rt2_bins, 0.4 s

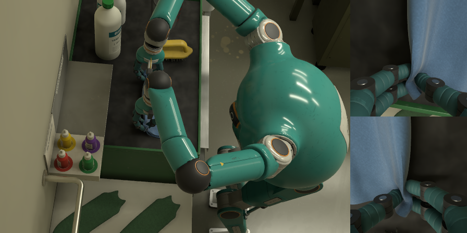R 480 -86 19, 11 1 -99, 99 5 11, 1, tips 0 -15 145, 12 4 147, -12 4 147. L 469 108 20, 12 0 -99, -99 -6 -12, 1, tips 0 16 145, 12 -2 146, -12 -2 146. Base. Camera 485 1044 1563, -6 -53 -84, -99 -4 10

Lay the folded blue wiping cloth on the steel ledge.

0 176 129 158 130 90 127 255 128 128 128 128 128 128 128 128 128 179 130 158 130 90 125 255 128 128 128 128 128 128 128 128 128 128 128 128
